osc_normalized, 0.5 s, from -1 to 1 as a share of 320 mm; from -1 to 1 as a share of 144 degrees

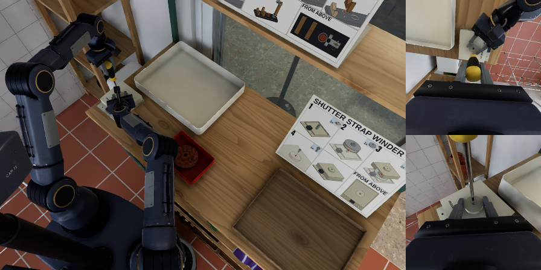R 544 405 53, 55 68 -49, 78 -63 0, 44. L 546 405 230, 0 0 -100, -100 8 0, 28. Base. Camera 72 -339 1157, 40 25 -88, 53 -85 0

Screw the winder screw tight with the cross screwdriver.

[0.000, 0.000, 0.000, 0.000, 0.000, 0.000, 0.37, 0.001, 0.001, 0.000, -0.001, 0.001, 0.223, 1.00, 0.000, 0.000, 0.000]
